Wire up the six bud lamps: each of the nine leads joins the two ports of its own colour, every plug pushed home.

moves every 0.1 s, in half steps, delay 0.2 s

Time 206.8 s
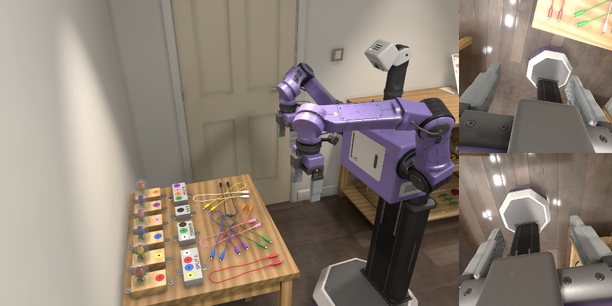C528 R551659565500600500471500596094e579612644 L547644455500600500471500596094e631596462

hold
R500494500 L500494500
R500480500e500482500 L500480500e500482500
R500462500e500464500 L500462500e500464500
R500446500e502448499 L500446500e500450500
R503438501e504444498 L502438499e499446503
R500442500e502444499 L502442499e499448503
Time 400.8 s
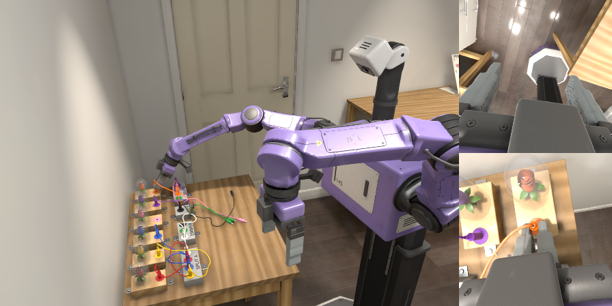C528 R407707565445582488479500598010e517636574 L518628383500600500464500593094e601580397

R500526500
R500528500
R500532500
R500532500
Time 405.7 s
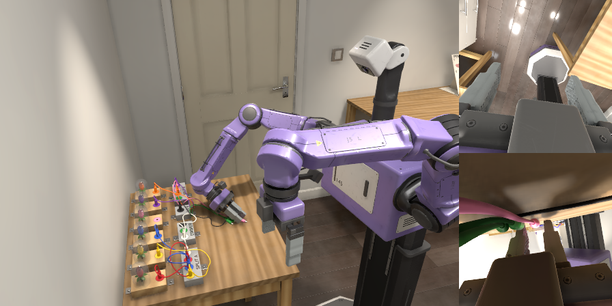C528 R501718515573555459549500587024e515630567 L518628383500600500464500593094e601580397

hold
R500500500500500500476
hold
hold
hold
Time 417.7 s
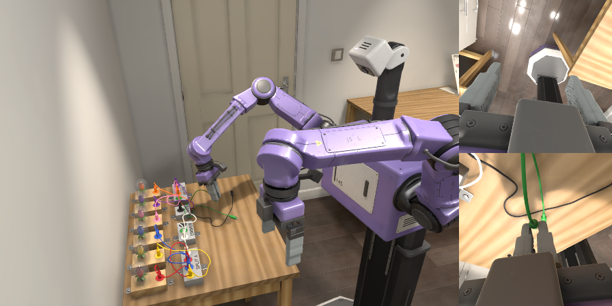C528 R473697528515599493537501593010e529602571 L518628383500600500464500593094e601580397

R432498561511458557500
R427504565506458557500e534516559
R425508564504458556500e531532567
R426512562499458552500
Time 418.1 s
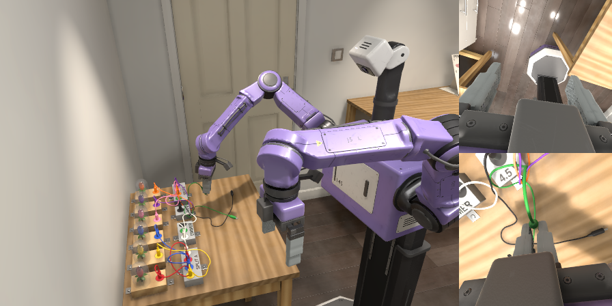C528 R464696537485599501515501599010e534601576 L518628383500600500464500593094e601580397

R430514557498462546500
R442516549496468538500
R451518540496476529500
R455532522497486517500e490550521
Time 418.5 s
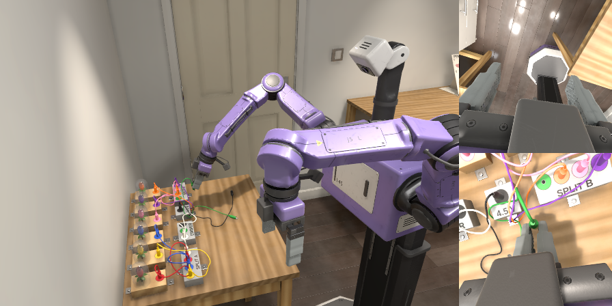C528 R451697547456589495490501599010e539607588 L518628383500600500464500593094e601580397

R454548507
R455552495
R458544492
R462526490
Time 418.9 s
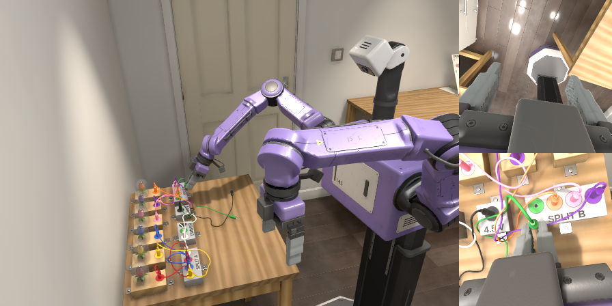C528 R442704552446583488479500598010e536617591 L519628383500600500464500593094e601580397

R462512490
R462502490
R464500491
R479496495
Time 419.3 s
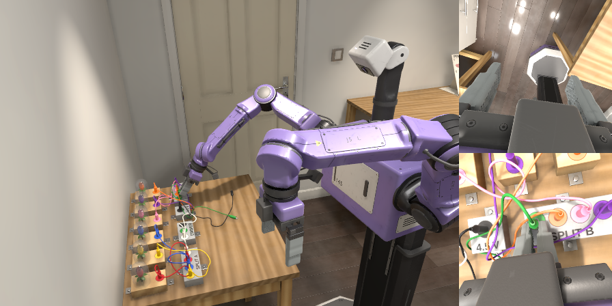C528 R435708551446583488479500598010e530619586 L518628383500600500464500593094e601580397

R497494499
R515490504
R525490505e519496520
R521494505
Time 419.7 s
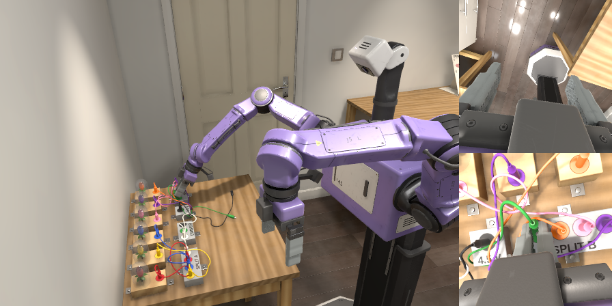C528 R432708550446583488479500598010e529619585 L518628383500600500464500593094e601580397

hold
hold
hold
hold
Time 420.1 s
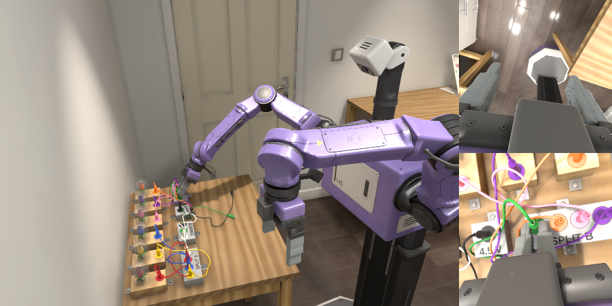C528 R435707551445583488479500598010e531619587 L519628383500600500464500593094e601580397

R501504502
R502508504499500503500
R501514502
R500518500
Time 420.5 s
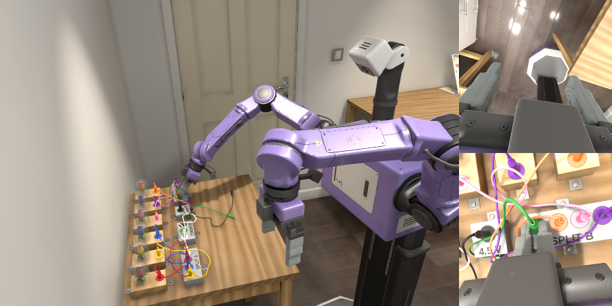C528 R435707551446583488479500598010e531619587 L518628383500600500464500593094e601580397

R500520500
R500524500
R500528500
R500532500
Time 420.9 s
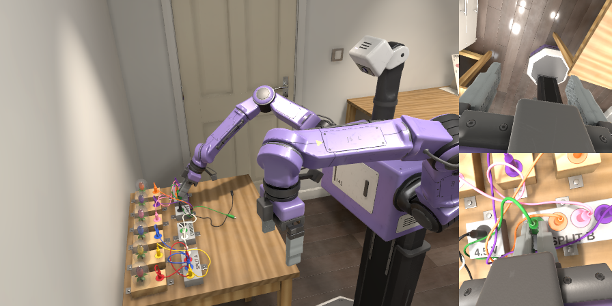C528 R435709551444582488479500598010e530619586 L519628383500600500464500593094e601580397

R500532500
hold
hold
hold
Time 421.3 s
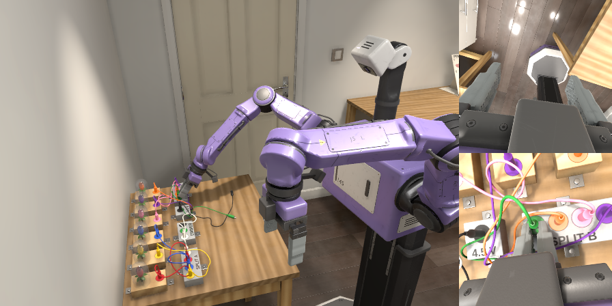C528 R435711551443581487479500598010e529619585 L519628383499600500464500593094e601580397

R500512500499500498500
R501502502498500501511
R500500500
R500500504
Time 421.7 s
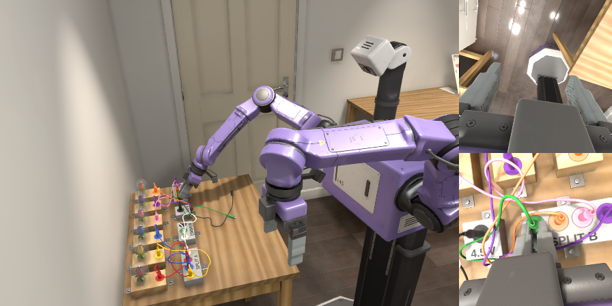C528 R435711551443581488479500598012e529619585 L519628383499600500464500593094e601580397

hold
R501496502
R512476501501502497500e516494514
R526450498502504495500
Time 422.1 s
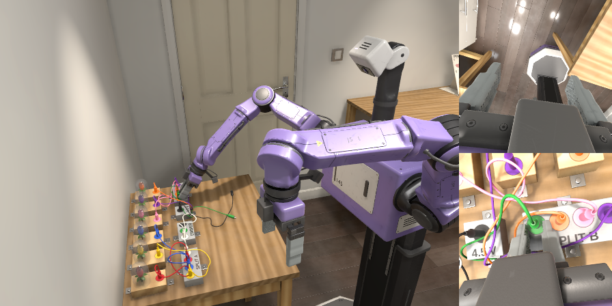C528 R435711551443581487479501598021e530619586 L518628383500600500464500593094e601580397

R547428492504508485500
R566418485506516472500
R581428473507524456500e519438479
R589446463507530443515
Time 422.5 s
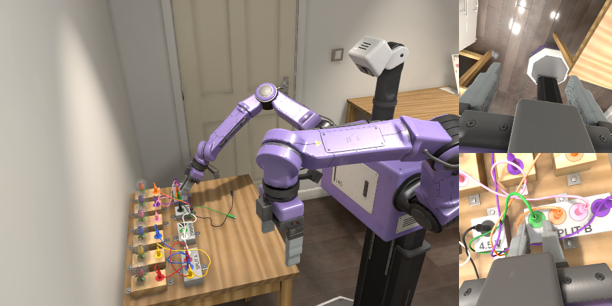C528 R439705551445583489481501598021e534616589 L518628383500600500464500593094e601580397

R589466455503532434500
R588482452501534430500
R585492451497534428500
R582496450495532427500e458500443
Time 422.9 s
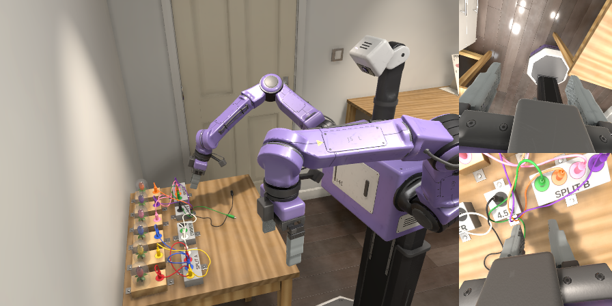C528 R455694544475597499500501600036e534604581 L518628383500600500464500593094e601580397

R580502449488532428500e456516453
R576506451487530428500e455528460
R573512454482530428500
R570516456480528428500
